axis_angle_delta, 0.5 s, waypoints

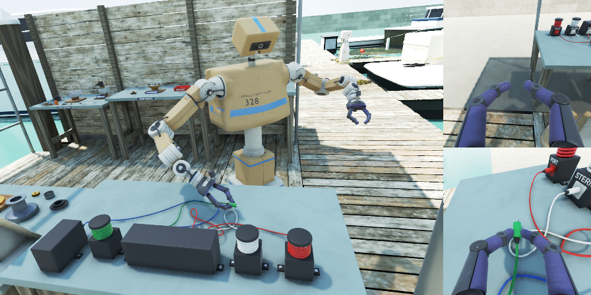R 432 -407 918, 63 53 -57, 58 -81 -11, 8, tips 0 -13 145, 0 12 146. L 406 371 1067, 72 -51 -47, -58 -81 0, 23, tips 0 20 146, 0 -19 146. Base. Camera 1218 -806 1562, -82 40 -41, 47 88 -8

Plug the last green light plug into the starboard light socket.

right position: -4.9 -13.3 1.0; rotation: -0.02 0.12 -0.99 28.3; gripper: 0.0; thumb: 0.0 3.5 -2.3; index: 0.0 -4.8 -3.9
left position: 0.0 0.0 0.0; rotation: 0.10 0.86 0.50 0.1; gripper: 2.2; thumb: 0.0 -0.1 0.1; index: 0.0 0.0 0.0
base: 0.0 0.0 0.0
